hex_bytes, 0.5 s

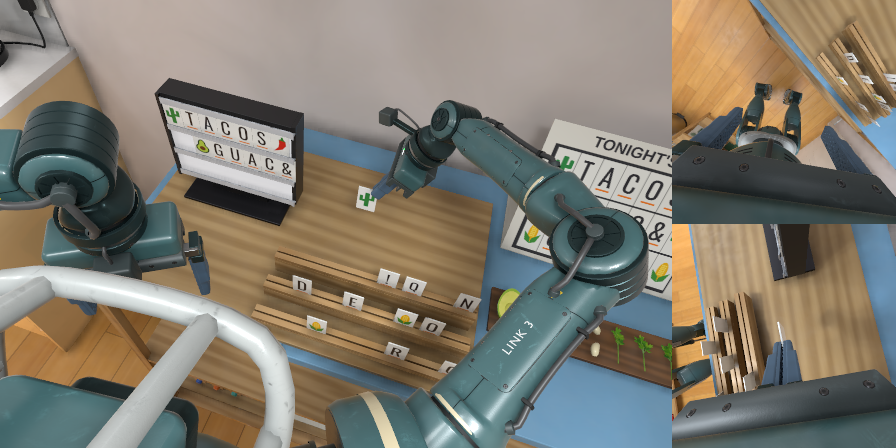R 123 628 559, -43 89 11, 30 3 95, 1. L -179 452 239, 0 100 0, 97 0 24, 110. Base. Camera 832, 5 80 60, 100 -7 0

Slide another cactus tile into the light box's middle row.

C128E8A9C800800800FF6800800800800800800000800800800
